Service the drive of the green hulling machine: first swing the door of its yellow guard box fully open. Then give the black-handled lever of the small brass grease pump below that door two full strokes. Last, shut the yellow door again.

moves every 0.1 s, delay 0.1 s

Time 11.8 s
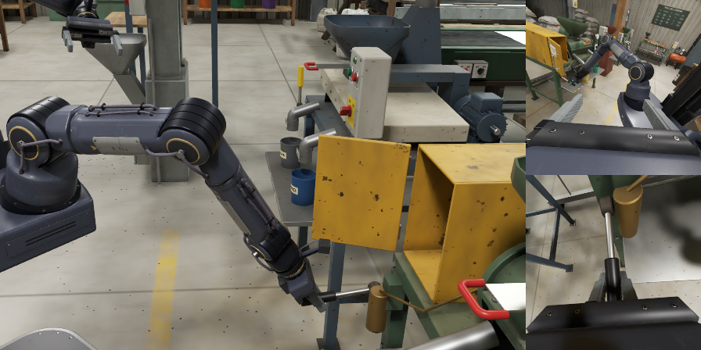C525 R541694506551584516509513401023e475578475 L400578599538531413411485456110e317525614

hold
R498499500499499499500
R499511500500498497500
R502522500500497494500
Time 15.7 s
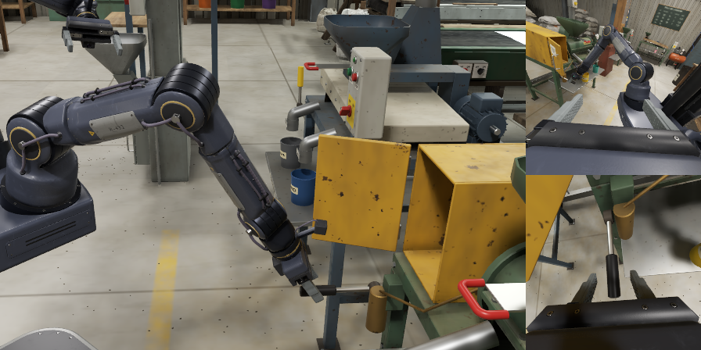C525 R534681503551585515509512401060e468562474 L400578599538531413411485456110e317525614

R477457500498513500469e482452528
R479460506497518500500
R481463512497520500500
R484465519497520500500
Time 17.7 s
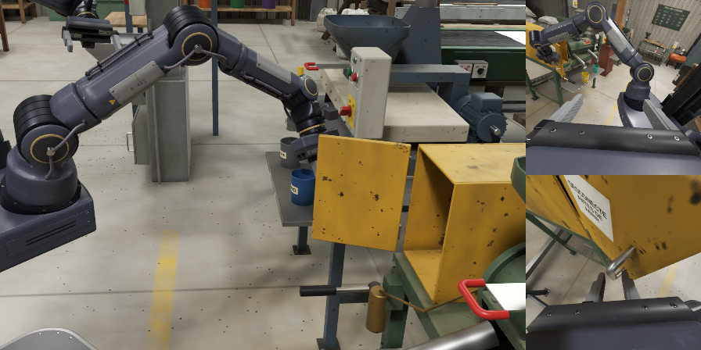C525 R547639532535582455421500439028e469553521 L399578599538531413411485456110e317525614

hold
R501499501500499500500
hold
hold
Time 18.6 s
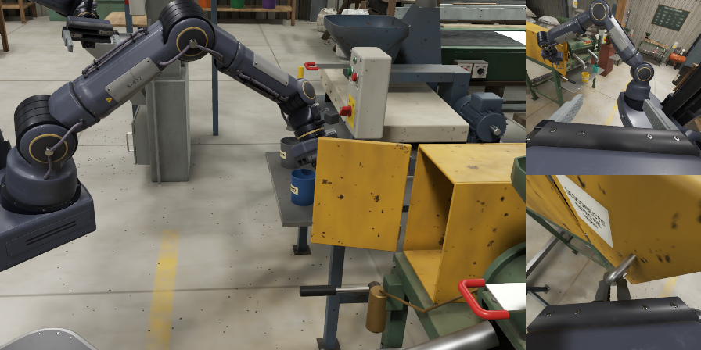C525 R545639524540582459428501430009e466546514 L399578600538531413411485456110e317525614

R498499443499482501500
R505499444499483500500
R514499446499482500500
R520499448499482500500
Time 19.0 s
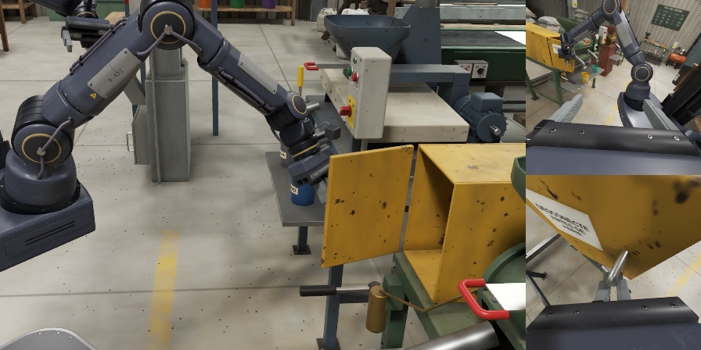C525 R547639498550582472451500413010e461540499 L399578599538531413411485456110e317525614

R528499452499481500500
R533500458499482500500
R541500463500482500500
R544500469500482500500
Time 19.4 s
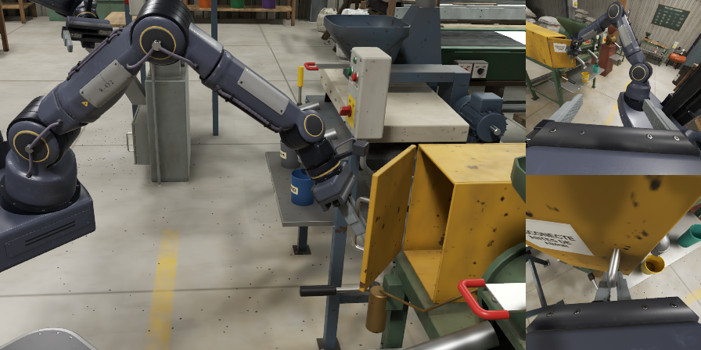C525 R562639482555582486475500403009e463547483 L399578599538531413411485456110e317525614

R543499477499484499500
R538499485500487499500
R529499492500490499500
R521499495500492500500
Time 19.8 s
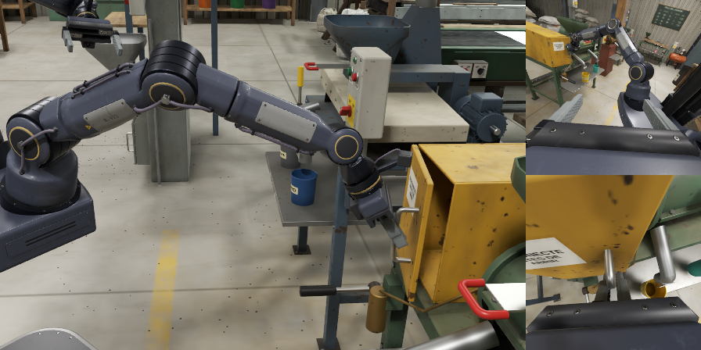C525 R576639476557582496493500400010e469563473 L400578599538531413411485456110e317525614

R512499497500495500500
R507499498500498500532
R501499499
R497499500
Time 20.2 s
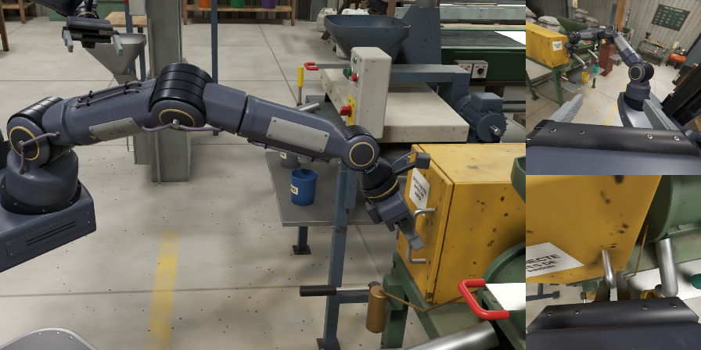C525 R579639475557582498496500400010e471569473 L400578599538531413411485456110e317525614

hold
R498499500
R498499500
hold
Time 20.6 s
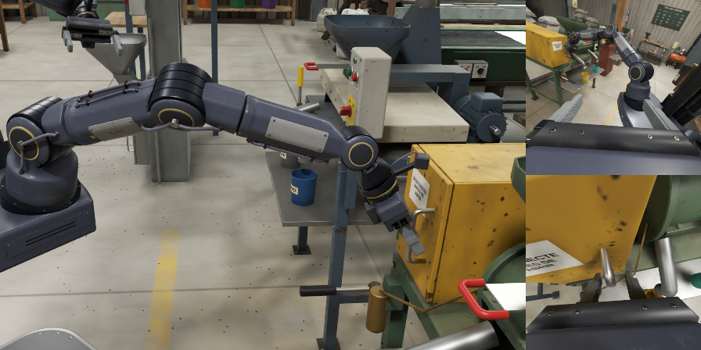C525 R579639475557582498496500400042e470568472 L400578599538531413411485456110e317525614

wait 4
R498498500
hold
hold
hold
R491494500
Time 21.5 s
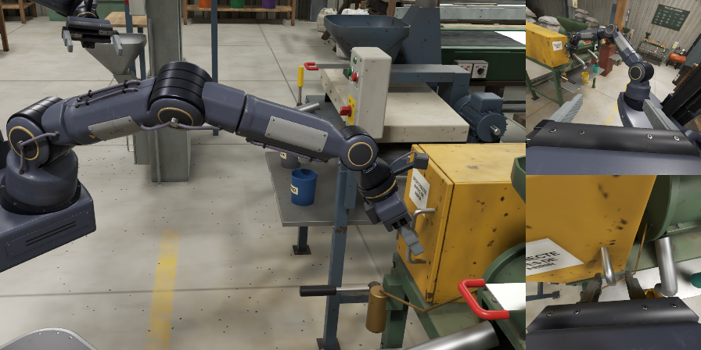C525 R579639475557582498496500400042e470568472 L400578599538531413411485456110e317525614

R481489501
R468482501500500500500
R460479502500500502535
R456476502500500503500
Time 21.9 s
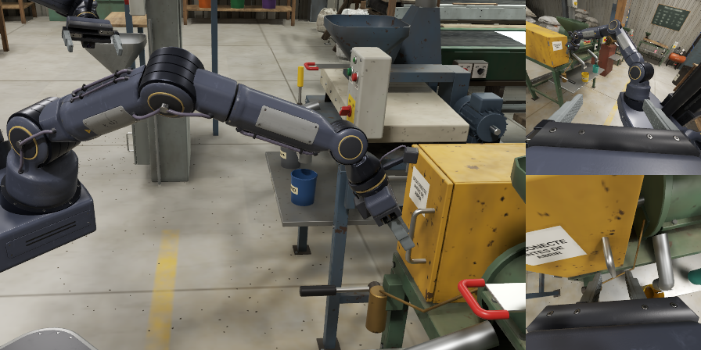C525 R570634476557582497496500400042e462555470 L400578599538531413411485456110e317525614

R457477502501500504500
R461480501501500504500
R466483501500500504500
R474487502
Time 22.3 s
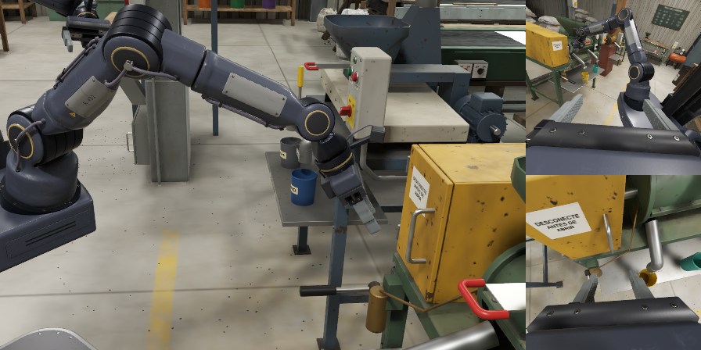C525 R554626476553585498495500400071e451542470 L399578599538531413411485456110e317525614

R481490501500500502500
R489494500
hold
hold
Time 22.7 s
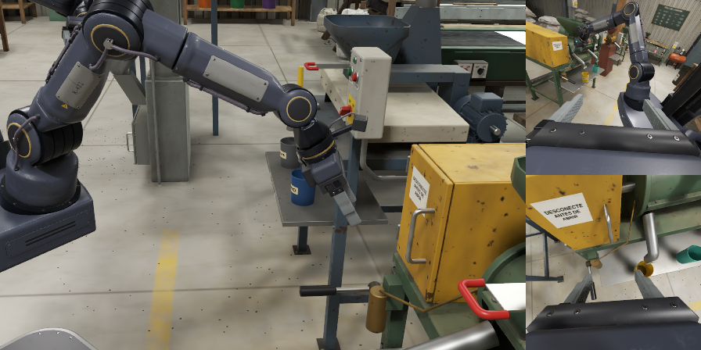C525 R547623477551586497495500400077e447538470 L400578599538531413411485456110e317525614

hold
hold
hold
hold
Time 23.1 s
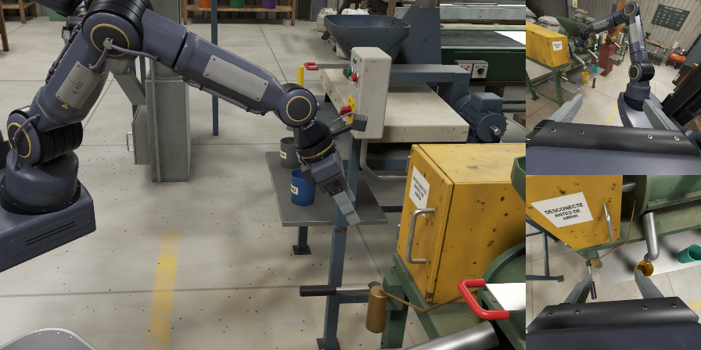C525 R547623477551586497495500400077e447538470 L400578599538531413411485456110e317525614

hold
hold
hold
hold
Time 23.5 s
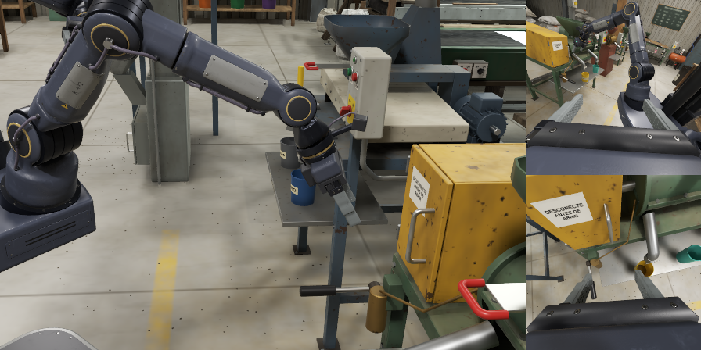C525 R547623477551586497495500400077e447538470 L400578599538531413411485456110e317525614

done
